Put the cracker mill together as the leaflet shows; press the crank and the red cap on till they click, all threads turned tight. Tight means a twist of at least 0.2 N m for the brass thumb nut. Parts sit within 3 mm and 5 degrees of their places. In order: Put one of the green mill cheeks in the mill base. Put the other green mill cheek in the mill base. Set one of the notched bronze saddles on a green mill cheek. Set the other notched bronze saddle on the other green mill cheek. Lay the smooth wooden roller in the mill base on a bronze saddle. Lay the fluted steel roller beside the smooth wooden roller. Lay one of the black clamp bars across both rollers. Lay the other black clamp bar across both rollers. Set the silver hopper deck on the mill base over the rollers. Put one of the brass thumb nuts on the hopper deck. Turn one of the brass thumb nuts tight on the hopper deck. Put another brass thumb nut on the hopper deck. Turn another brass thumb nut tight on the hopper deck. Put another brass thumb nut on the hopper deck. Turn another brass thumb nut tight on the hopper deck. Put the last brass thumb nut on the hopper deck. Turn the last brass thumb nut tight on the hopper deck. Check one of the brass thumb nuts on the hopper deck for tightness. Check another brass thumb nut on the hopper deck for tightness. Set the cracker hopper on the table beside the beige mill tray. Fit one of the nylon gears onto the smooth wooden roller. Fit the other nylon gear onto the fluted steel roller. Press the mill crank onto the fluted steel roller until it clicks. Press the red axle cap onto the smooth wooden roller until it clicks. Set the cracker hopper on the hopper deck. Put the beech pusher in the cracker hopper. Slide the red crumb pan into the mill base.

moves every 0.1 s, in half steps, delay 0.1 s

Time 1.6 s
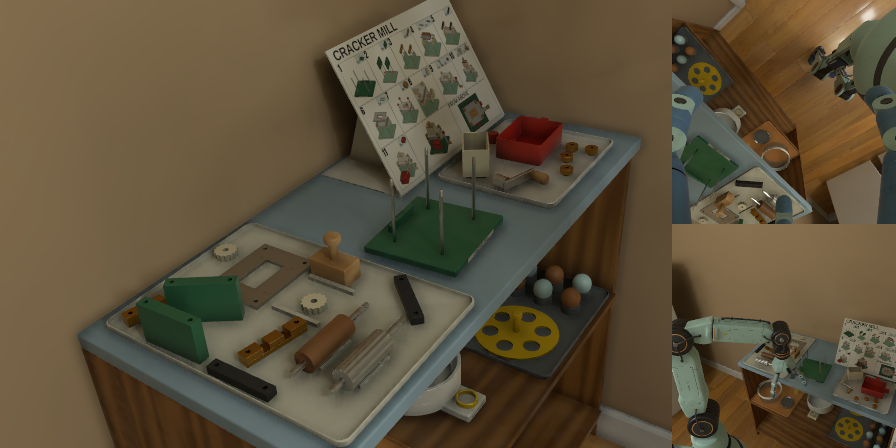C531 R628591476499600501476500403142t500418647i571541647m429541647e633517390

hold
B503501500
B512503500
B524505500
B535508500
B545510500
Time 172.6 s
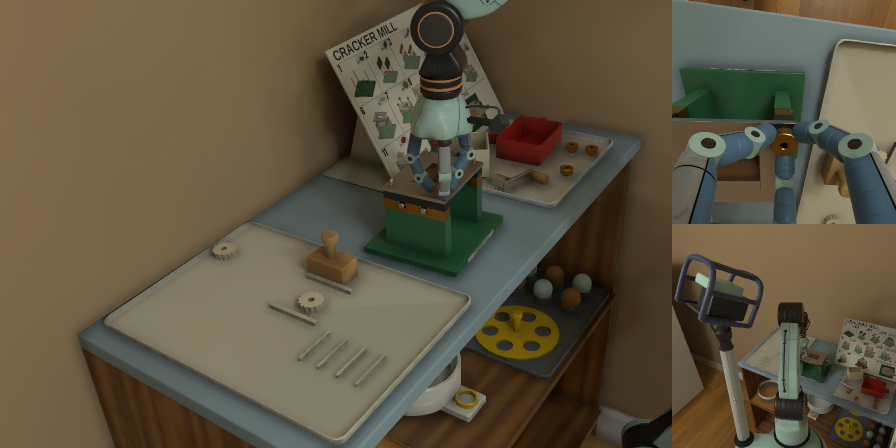C531 R529640507498600498404497471018t500484646i516508647m486510646e599528490

R502500502496606497500t500512494i481490489
R502502502496608497500
R502500502498608498500
R504500503498608498500t500513494i481491489m513486491
R504500503498606498500
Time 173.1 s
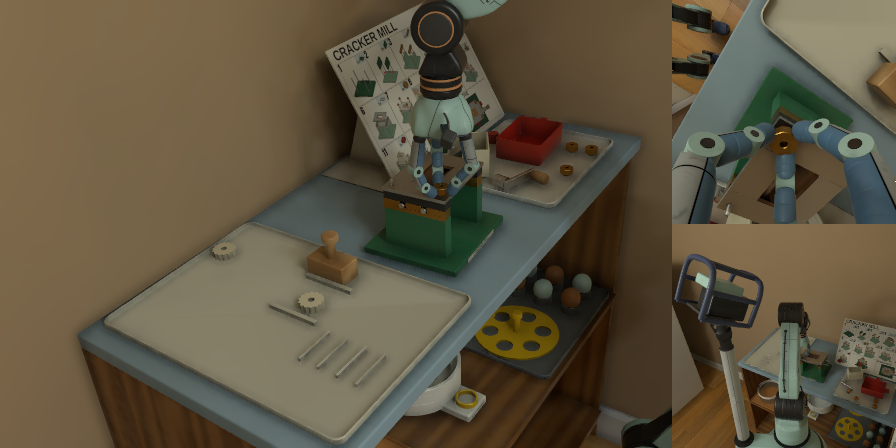C531 R529640507497600497419499558018t500483646i516508647m487509646e599528490

R502500502498606498500
R502502500496608497500
R504500501496608497500
R504500501498608498500
R502502500498610498500
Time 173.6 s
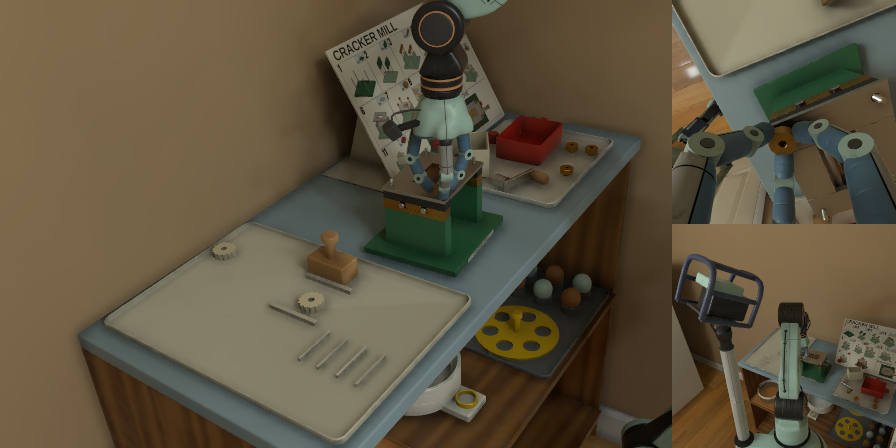C531 R529640507497600497517503598018t500482647i515508647m486508646e599528490

R502500500498608498500
R502500500498610498500
R502502500498608498500
R500500500496606497500
R500500500496606497500
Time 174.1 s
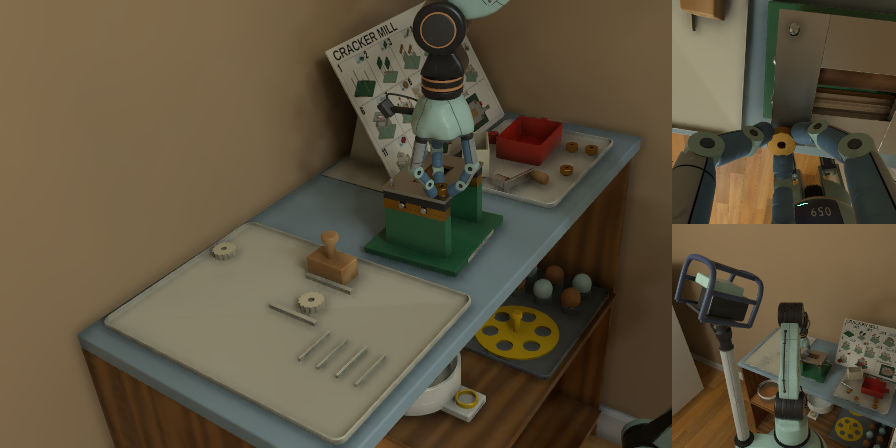C531 R529640507497600497593504536018t500482647i514508646m485508646e599528490

R500500500498604498500
R500500500500570498500t500515493i484491491
R500500500500528498500
Rt500512495i489493494m511491494
Rt500511495i490494495m510492495
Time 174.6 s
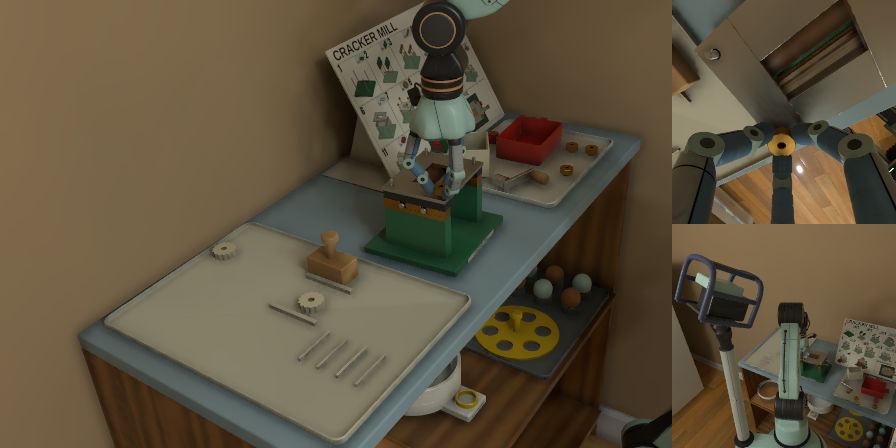C531 R529640507497600498599502485019t500482647i514508646m484507646e599528490

Rt500509495i491494495m509493495
Rt500504498i496498498m504497498
Rt500499500i501500500m500500499
Rt500497500i502501500m498501500
Rt500497500i502502500m497501500
Rm498501500
R500502500500498500500i501501500
R500502500500464502500i502501500m500501500
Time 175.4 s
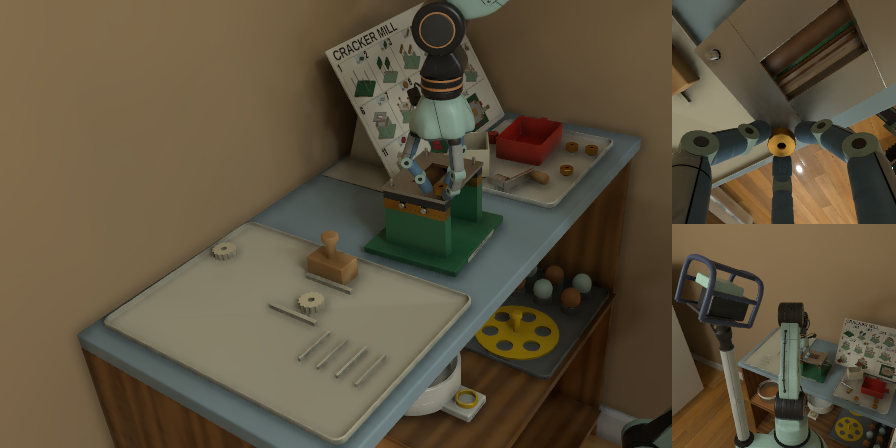C531 R529640507498600498599502486026t500478647i517510647m481509646e599528490

R500500500502422502500m500501500
R500498500502400502500m500501500
R500500500502398502500m500501500
R500500502502396502500
R500500500502394502500
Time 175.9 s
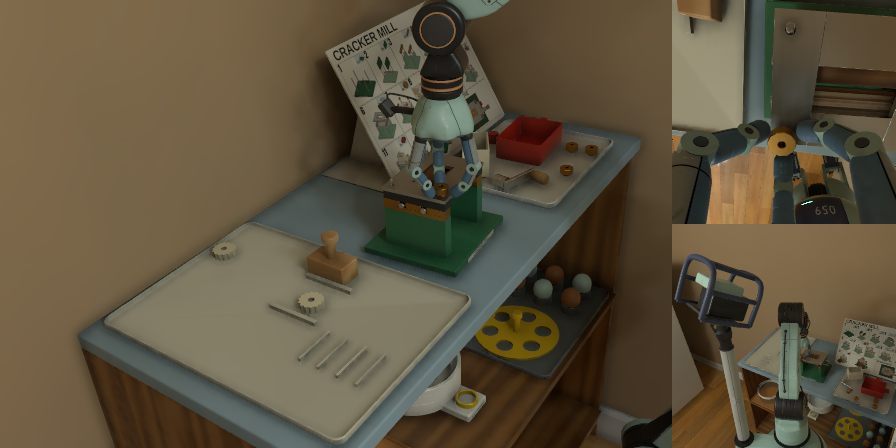C531 R529640507497600498574504568027t500478647i518511647m481510646e599528490

R500500500502396502500
R500500500502396502500
R500500500502394502500
R500500500502394502500
R500500500502396502500
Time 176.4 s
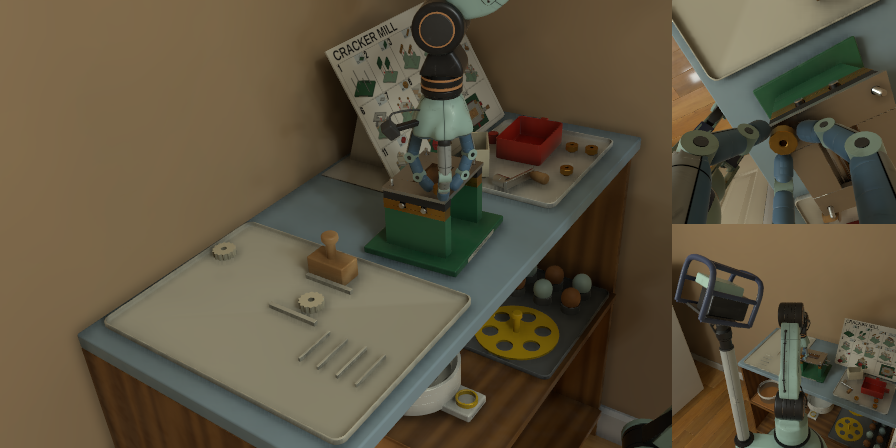C531 R529640507497600497483502599027t500478647i518511647m481511646e599528490

R500500500502394502500
R500500500502396502500
R500500500502396502500
R500500500502394502500
R500500500502394502500
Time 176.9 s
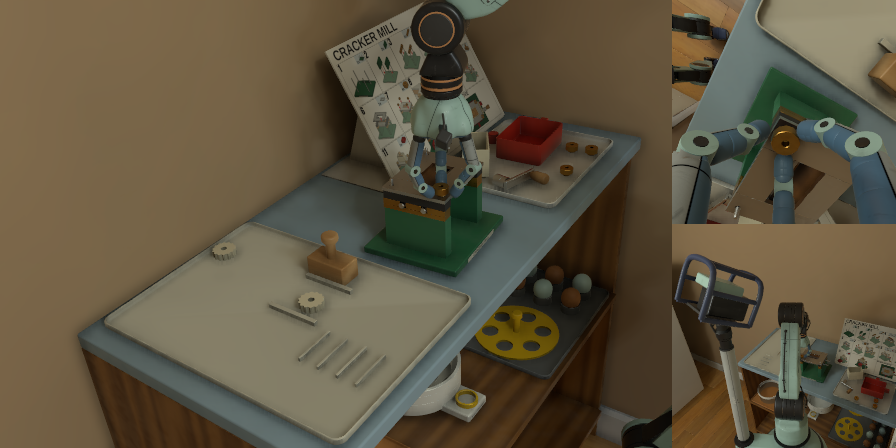C531 R529640507498600497408499538027t500478647i519511647m481511646e599528490

R500500500502398502500
R500500500502396502500
R500500500502394502500
R500500500502396502500
R500500500502396502500
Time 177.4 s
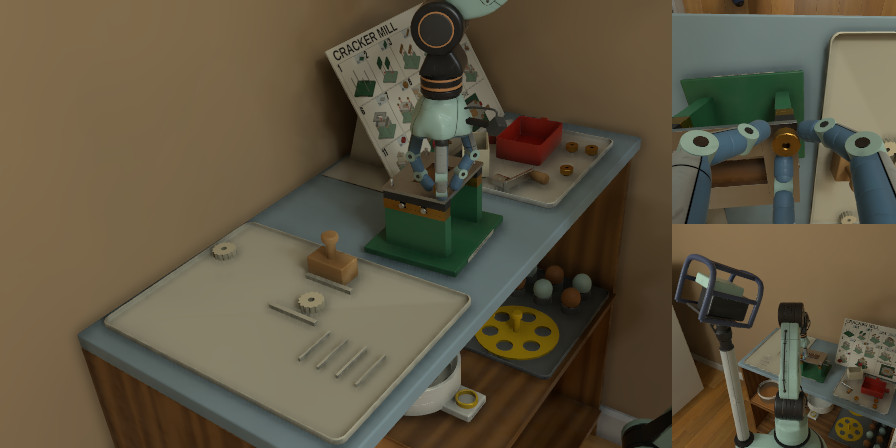C531 R529640507498600497418497443028t500478647i519511647m481511646e598528490

R500500500502396502500
R500500500502396502500
R500500500504396503500
R500500500504396503500
R500500500502396502500
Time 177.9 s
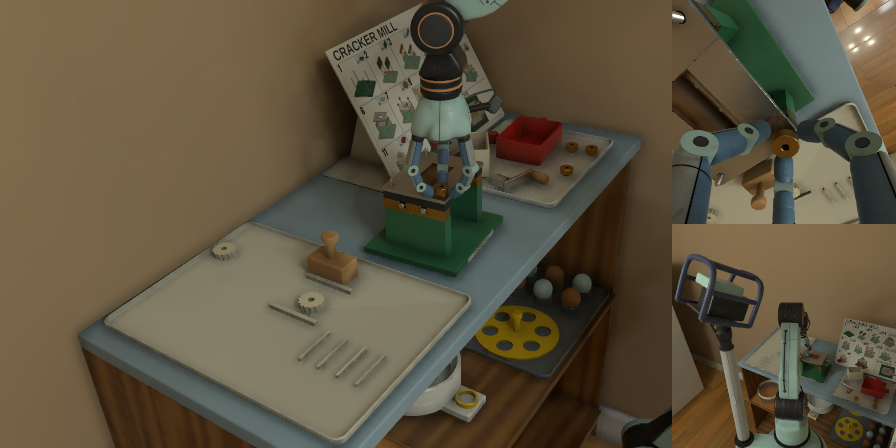C531 R529640507498600498493498400028t500478647i519511647m481511646e598528490

R500500500502394502500
R500500500502396502500
R500500500502396502500
R500500500502398502500
R500500500502434502500
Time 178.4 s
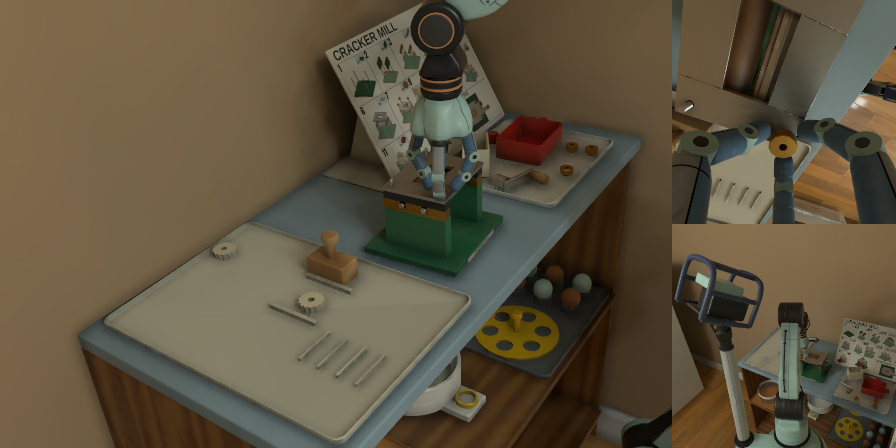C531 R529640507498600498585501448028t500478647i519511647m481511646e598528490

R500500500500472502500
hold
hold
R500500498t500503500i497498500m503499500
R498500498500508500500t500505500i496497500m504498500
R498500498500546498500t500505500i496497500m504498500
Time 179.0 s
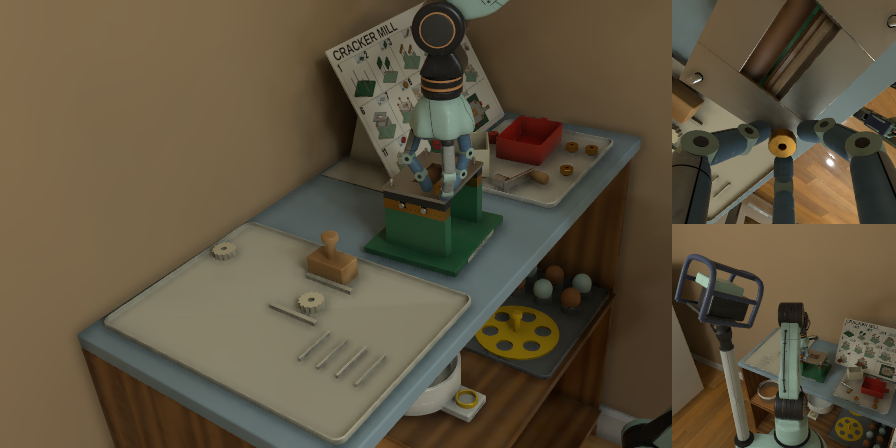C531 R529640507497600498591502459026t500478647i518511647m481511646e599528490

R500500500498584498500t500503500i495497500m500499500
R500500500498602498500t500503498i496499498m503498498
R500500500498606498500t500508496i489496494m510494495
R500500498498606498500t500513494i483493490m517490491
R500498498496604499500t500513494i481492490m518489490
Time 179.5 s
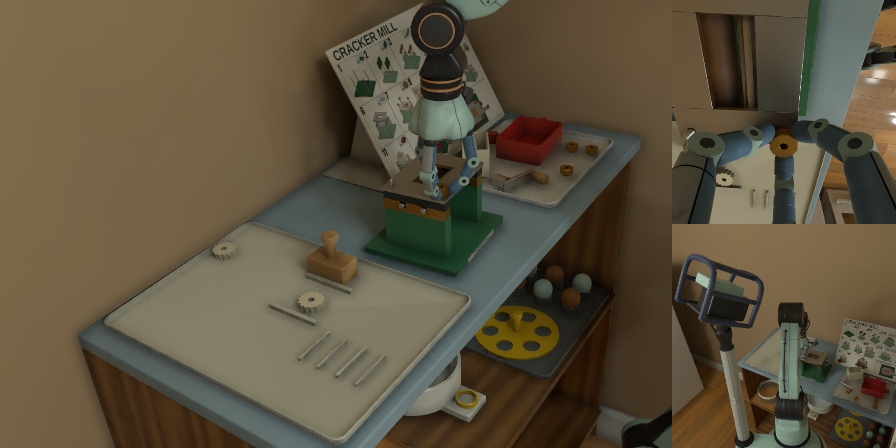C531 R529640507498600498531499405019t500483646i515507646m484510646e598528490

R500498500496604499500i482493490
R498498500498606498500i482494490
R498498500498608498500
R498498500498606498500i481495490m516489490
R500498500496606497500
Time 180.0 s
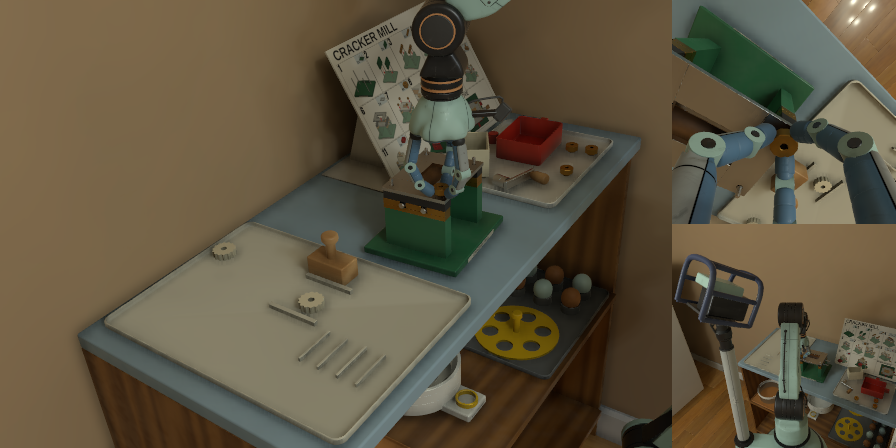C531 R529640507497600498437497423018t500484646i515506646m485510646e599528490

R500498500496606497500
R500498502498606498500
R500498502498606498500
R500498502498606500500
R500498502498606500500
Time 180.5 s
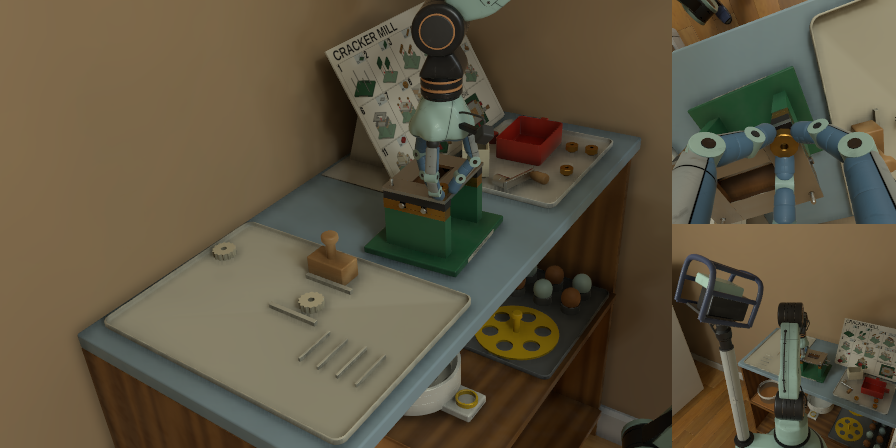C531 R529640507497600498401498512018t500484646i515507646m485509646e599528490

R500498502496604497500i480496489
R500498502496606497500
R502498502498604498500
R502498502498604498500
R502498502498606500500
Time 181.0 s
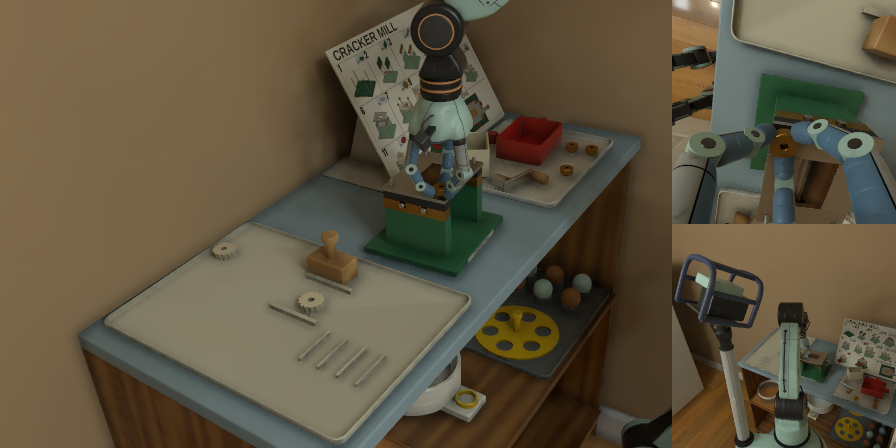C531 R529640507498600498457501590018t500484646i515507646m485509646e598528490

R502498500498604500500
R504498501498606498500
R504498501498604498500
R504498501498604498500
R504498501498606498500
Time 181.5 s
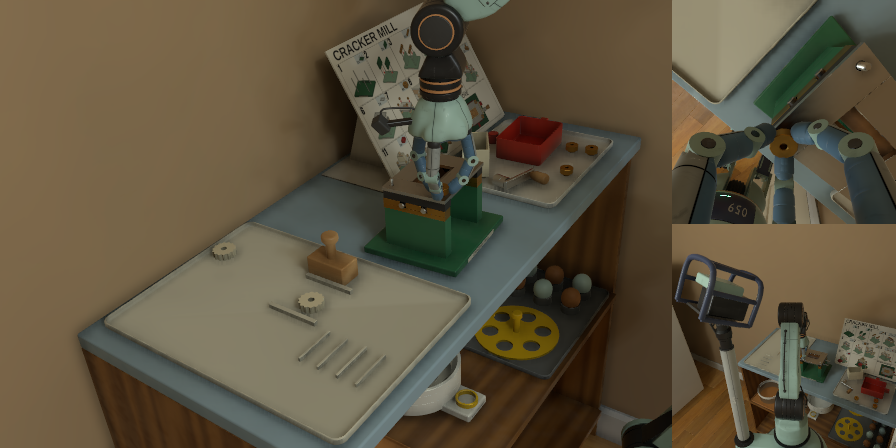C531 R528640507497600498553503585018t500483646i515507646m485509646e598528490

R502498498496604497500
R502498498496604499500i480497490m516489491
R502498498498606498500
R502498498498598498500
R502498498498562498500
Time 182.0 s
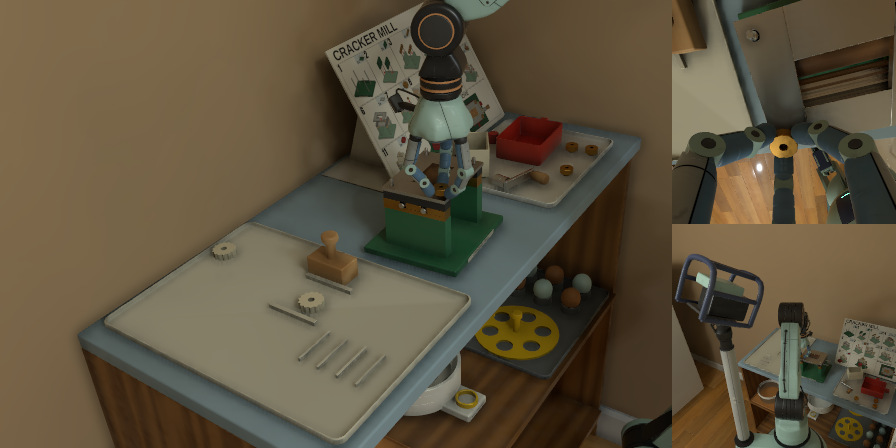C531 R528641507498600498600502502018t500484646i514508646m484509646e598529490

hold
R503498496500502500500i481495490m518490490
hold
R500500500500500500500
hold
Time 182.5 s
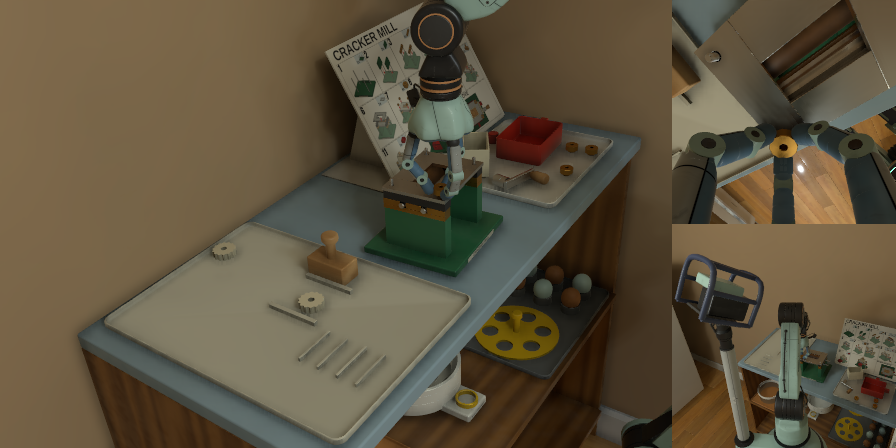C531 R529641507497600498599502484018t500484646i514508646m484509646e598529490

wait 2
Rt500510495i485495492m515492492
Rt500504498i493498497m507496497
Rt500499500i501500500m499500500
Rt500497500i502502500m498501500
Rt500497500i502502500m498501500
hold
R500500500500496500500
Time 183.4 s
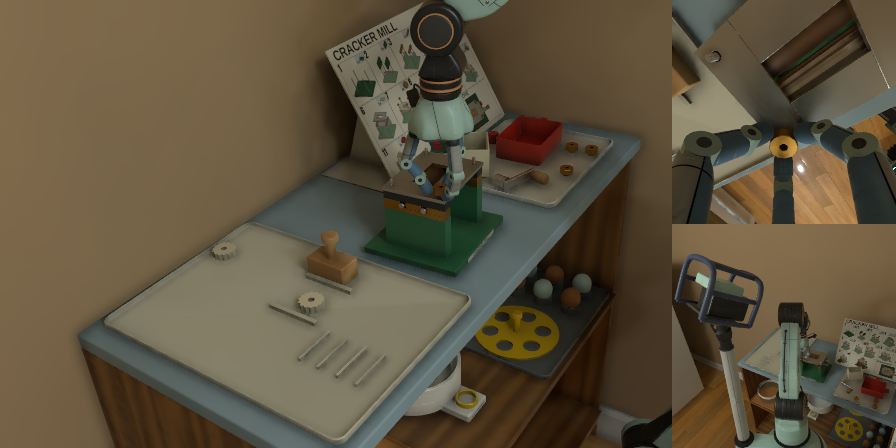C531 R529641507498600498599502484024t500480646i516510646m481510647e598529490

R500500498502464500500i501501500
R500498498502422502500t500499500i502501500
R500498498502402502500m500501500
R502500498502398502500
R502500500502394502500t500499501
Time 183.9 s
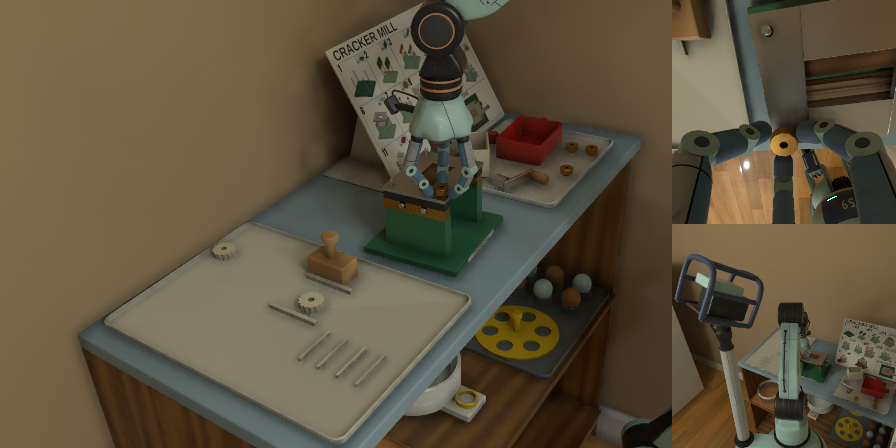C531 R529640507497600498586503551027t500479646i518511646m481511647e599528490

R500500500502396502500
R500500500502396502500
R500500500502396502500
R500500500504394503500
R500500500504396503500
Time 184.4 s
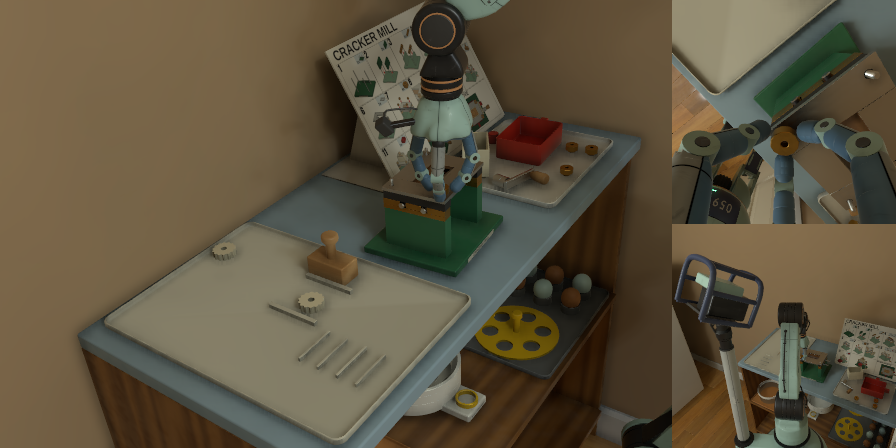C531 R529640507497600498504502600027t500478647i518511646m481511647e599528490

R500500500502394502500
R500500500502394500500
R500500500502396500500
R498500500502396502500
R500500500502396502500
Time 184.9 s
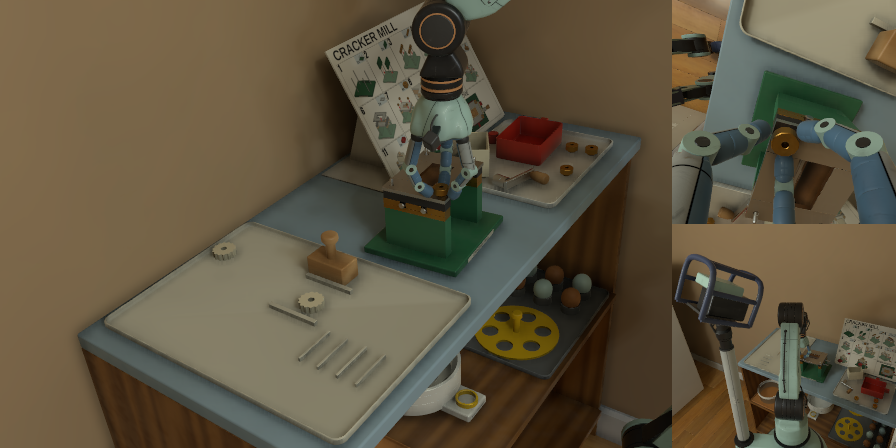C531 R529640507497600498418499557027t500478647i518511646m481511647e599528490

R500500500502396502500
R500500500502396502500
R500500500502394502500
R500500500504396503500
R500500502504394503500
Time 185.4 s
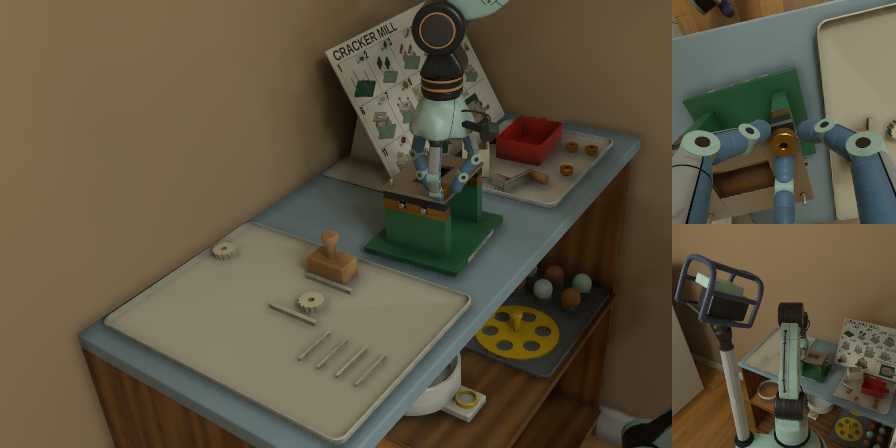C531 R529640507497600498408496461027t500478647i518511646m481511647e599528490

R500500500502396500500
R500500500502396500500
R500500500502396502500
R500500500502394502500
R500500500504394503500
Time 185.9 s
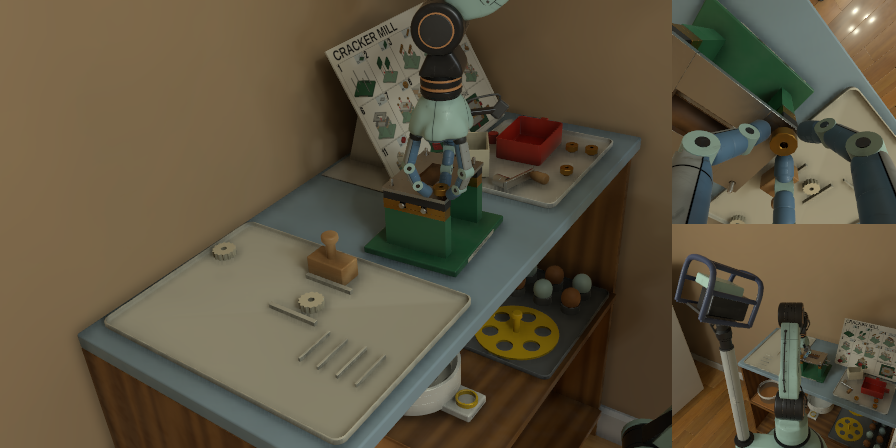C531 R529640507498600497483497402027t500478647i518511646m481511647e598528490

R500500500504394503500
R500500500502394502500
R500500500502396502500
R500500500502394502500
R500500500502398502500
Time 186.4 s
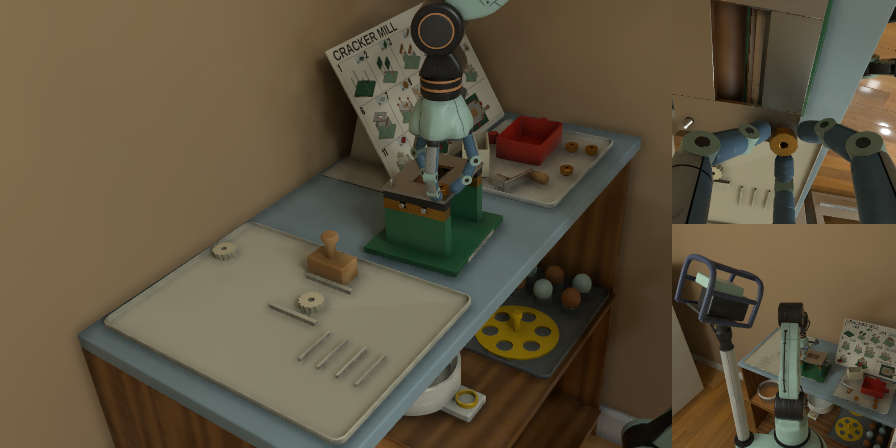C531 R529640507498600498574500433027t500478647i518511646m481511647e598528490

R500500500502432502500
R500500500502474500500
hold
hold
Rt500506500i497498501m504497500
hold
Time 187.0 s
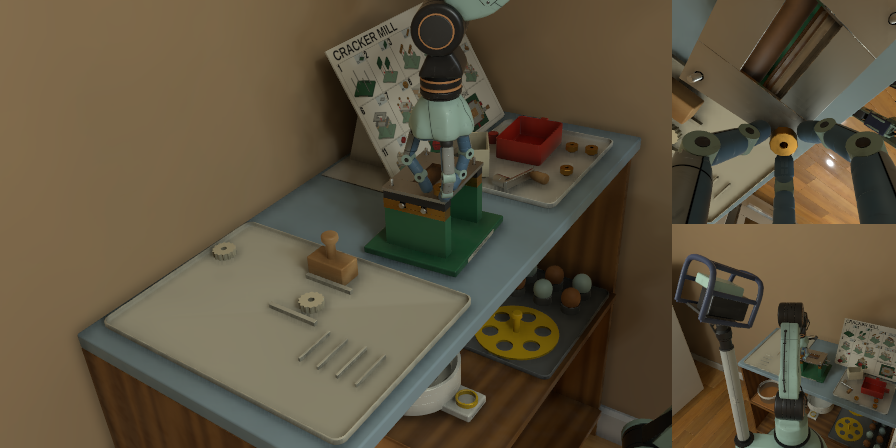C531 R529640507498600498591501458027t500478647i518511646m481511647e598528490

Rt500506500i496497500m505497500
Rt500501499i495497499m501500499
Rt500506497i494496497m506497497
Rt500512494i488493493m513492493
Rt500513494i486492492m515491492
Rt500512495i488492493m513492493
R500498498498516500500m512492494
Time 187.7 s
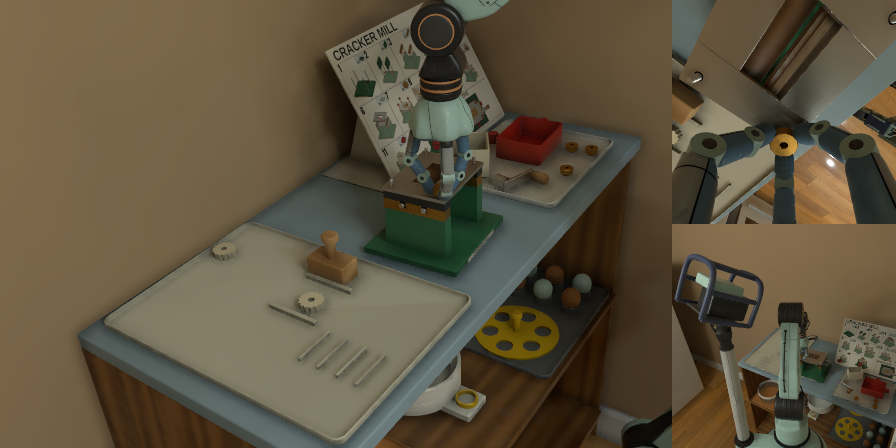C531 R529640507498600498591501458018t500483647i515509646m485509646e598528490

R500498498498556500500
R500500500498592500500m511492494
R500500500498602498500t500513494i486492492m512490492
R500500500498606498500t500514493i484491491m514489491
R500500500498606498500t500516492i482490490m516488490
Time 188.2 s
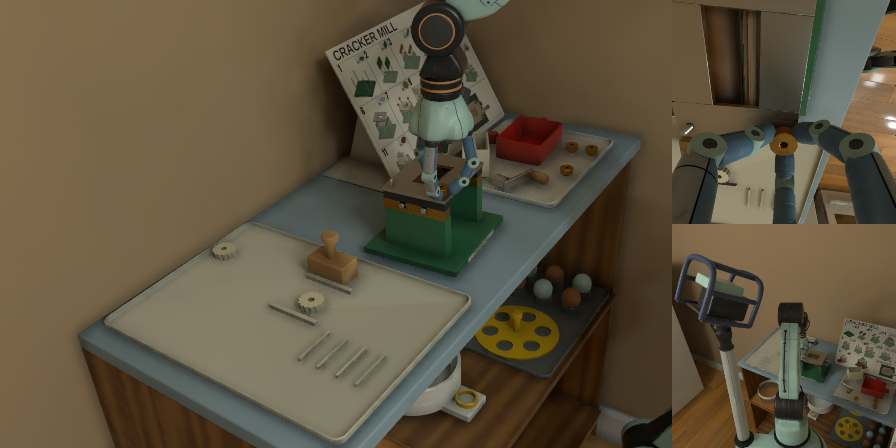C531 R529640507497600498534499406018t500483647i515509646m486509646e598528490

R500498500498604498500
R500498498498604498500i483490490
R500500498498606500500
R500500500498604500500
R500498500498602498500
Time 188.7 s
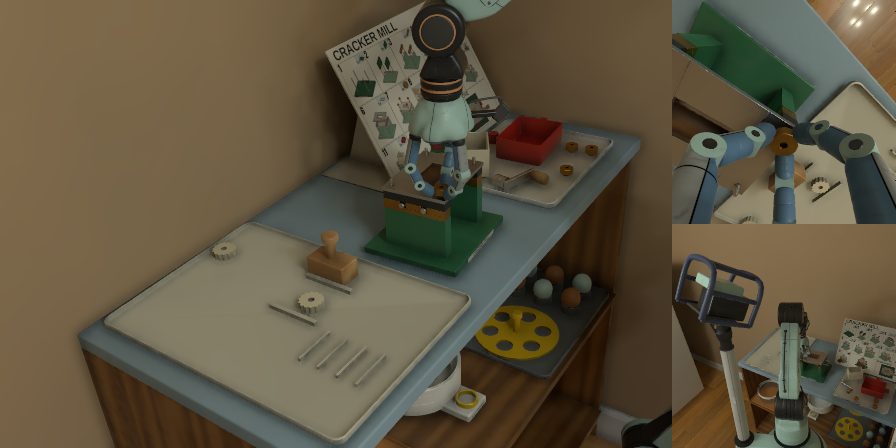C531 R529640507497600499440497420018t500483647i515509646m485509646e599528490

R500498500496606497500
R500500498496604499500
R500500498498604500500
R500498498498606498500
R500498500498606498500m515487490
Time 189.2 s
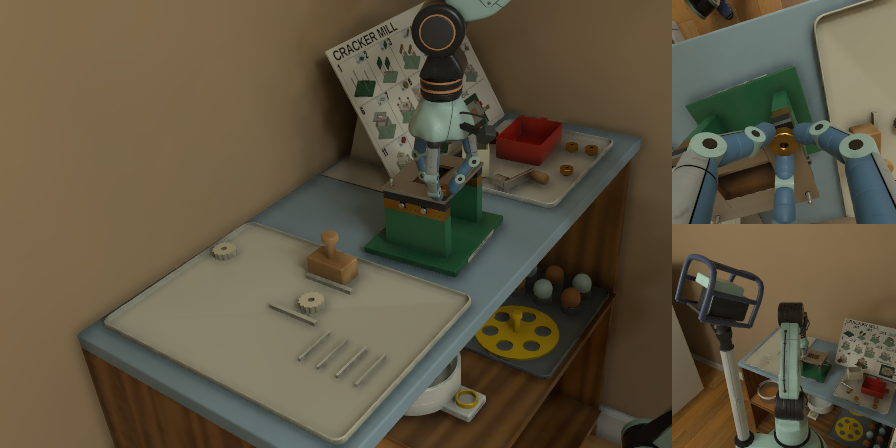C531 R529640507498600499400498508018t500483647i514509646m485509646e598528490

R500500500498604500500
R500498498498604500500
R500498498498606498500
R500500500498604498500
R500498498498604500500
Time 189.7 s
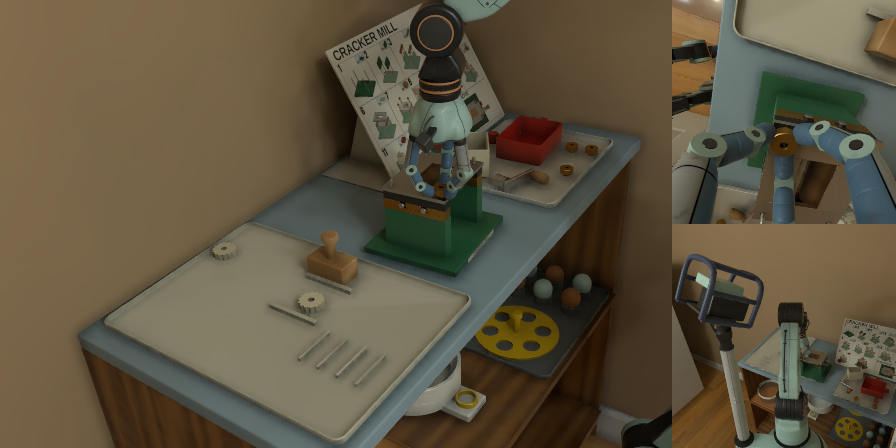C531 R529641507498600499452500588018t500483647i514509646m485509646e598529490

R500498498498604500500
R500500500498604500500i484488490
R500498498498604500500
R500498498498606500500
R500500498498604498500
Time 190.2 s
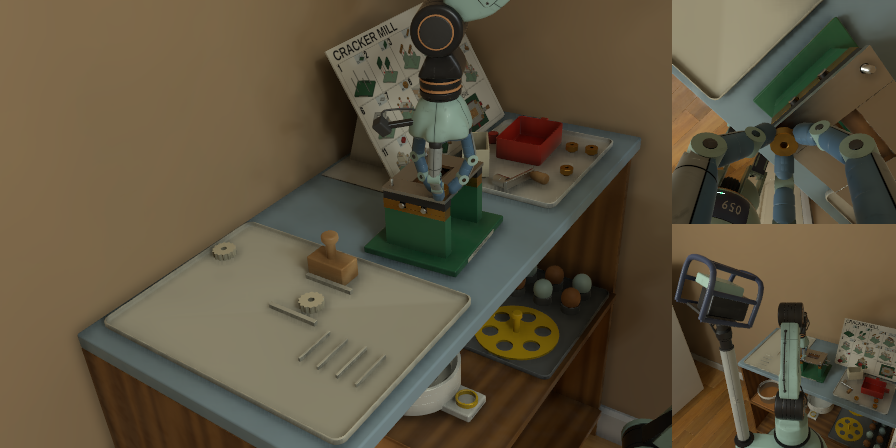C531 R529641507498600498548503588018t500483647i515509646m485509646e598529490

R500498498498606498500
R500498498498604500500
R500498498498606500500
R500498498498606500500
R500498500498588498500
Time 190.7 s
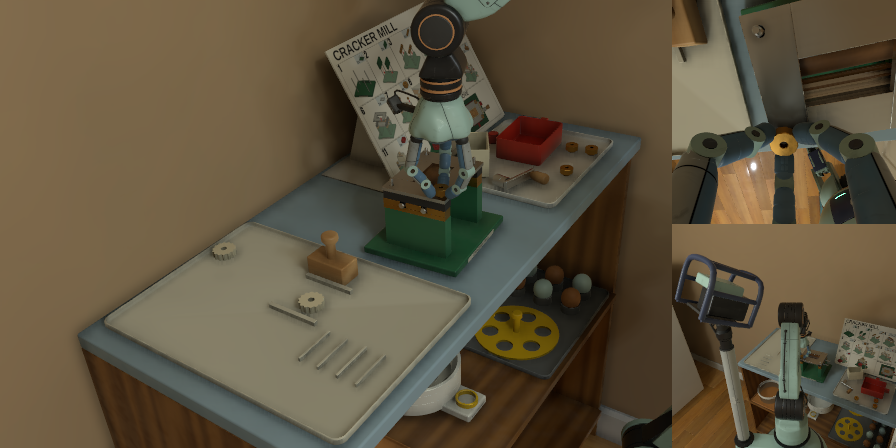C531 R529641507497600498600503507018t500483647i515509646m485509646e598528490

R500498500498546500500
R500498498500514500500
Rt500512495i488491493m510489493
hold
Rt500507497i492495496m506493496
Rt500502499i498499499m501499499
Rt500499500i501501500m499501500
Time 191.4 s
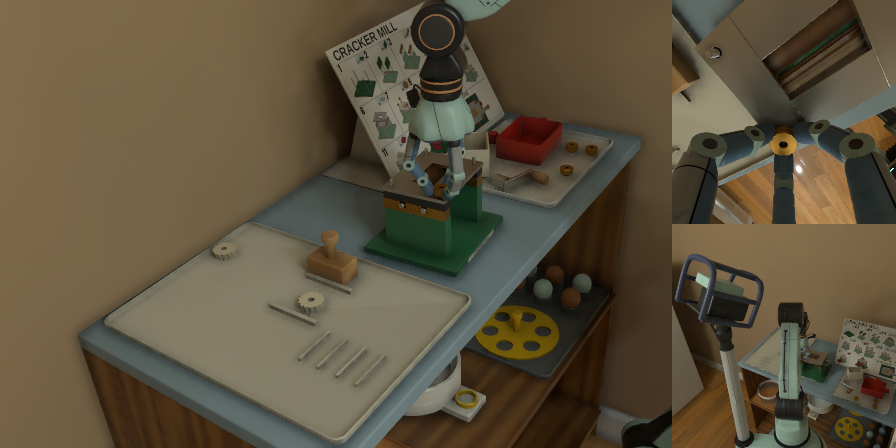C531 R529640507498600498599502486021t500481647i516509647m484510646e598528490

Rt500497500i503502500m497502500
R500500500t500497500
hold
Rt500498499
Rt500499499
R500500500500482500500m499500500
R500500500500442500500
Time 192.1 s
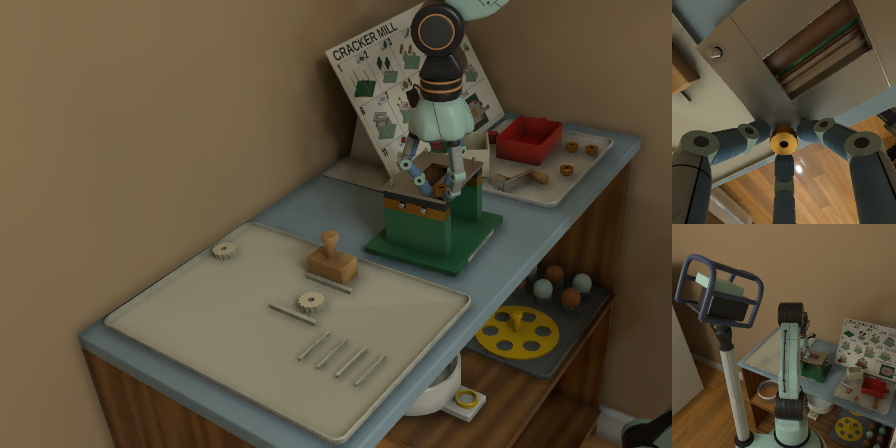C531 R529640507498600498599502488027t500478647i519511647m482511646e598528490

R500500500502410502500
R500500500502398502500
R500500500502394502500
R500500500502396502500
R500500500502394502500
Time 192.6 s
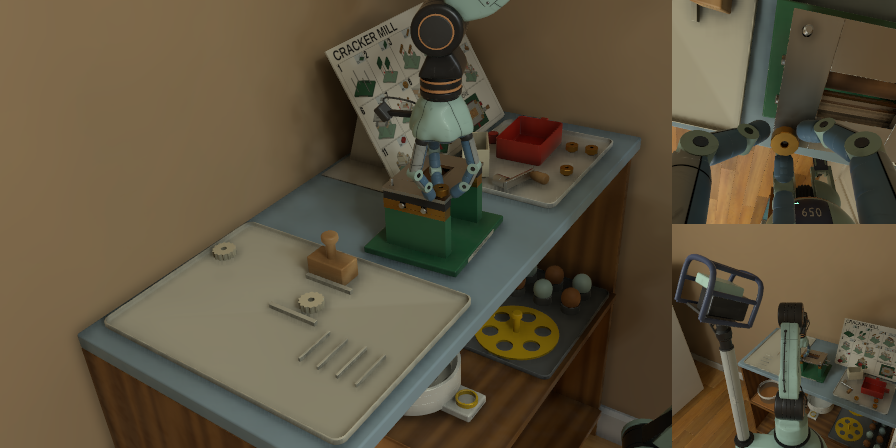C531 R529640507498600498566503575027t500478646i519511647m481511646e598528490

R500500500502396500500
R500500500502394500500
R500500500502396502500
R500500500502398502500
R500500500502394502500
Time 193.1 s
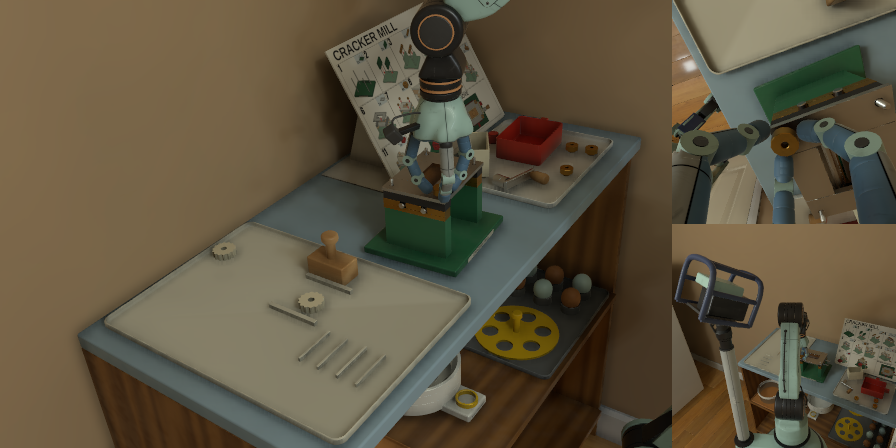C531 R529640507498600498482501598027t500478646i519511647m481511646e598529490

R500500500502396502500
R500500500502398500500
R500500500502396500500
R500500500502394502500
R500500500502396502500
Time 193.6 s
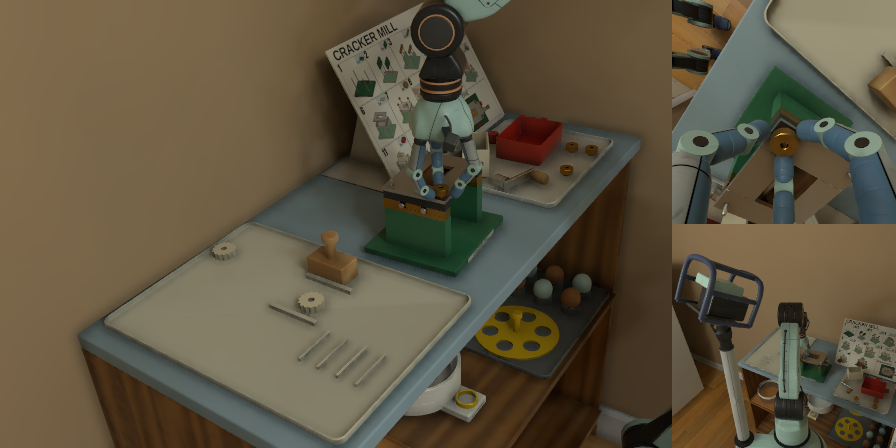C531 R529640507497600499404498529027t500478646i519511647m481511646e598528490

R500500500502394502500
R500500500502396500500
R500500500502396500500
R500500500502394502500
R500500500502396502500
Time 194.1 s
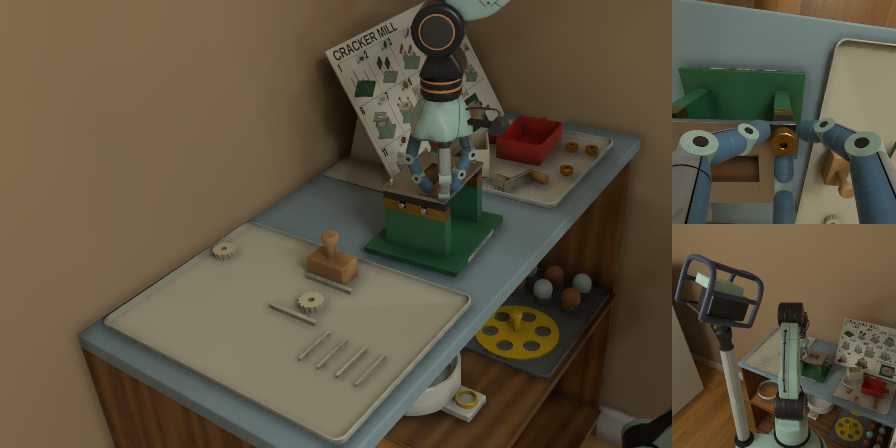C531 R529640507497600498424497435027t500478646i519511647m481511646e599528490

R500500500502394502500
R500500500502396502500
R500500500504396503500
R500500500504396503500
R500500500502396500500
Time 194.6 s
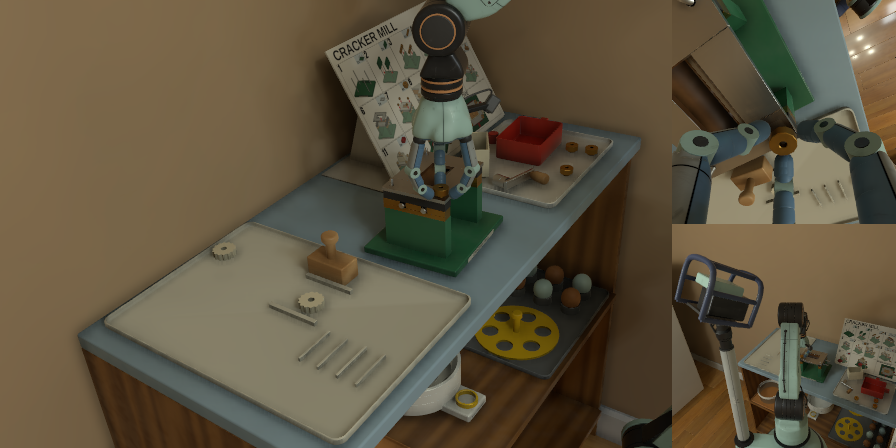C531 R529640507497600498505498400027t500478646i519511647m481511646e599528490

R500500500502396500500
R500500500502394502500
R500500500502396502500
R500500500502410502500
R500500500500454500500
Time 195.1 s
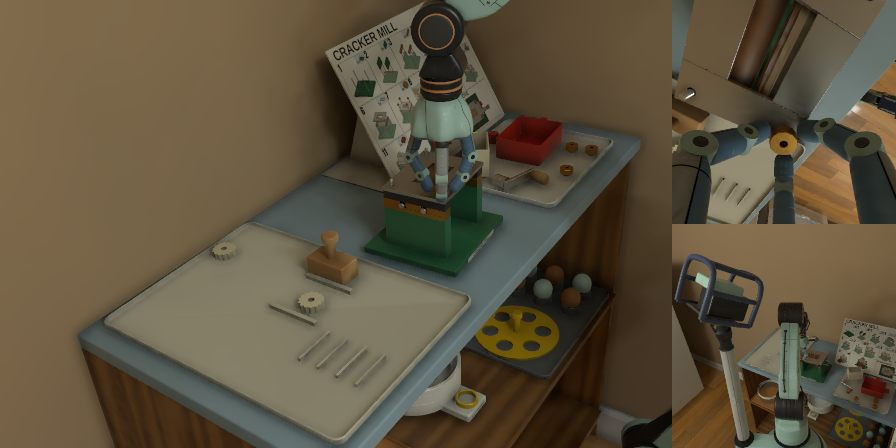C531 R529640507497600498589501455027t500478646i519511647m481511646e598528490

R500500500500488500500
hold
hold
Rt500505500i495497500m504498500
hold
Rt500505500i495497500m504498500
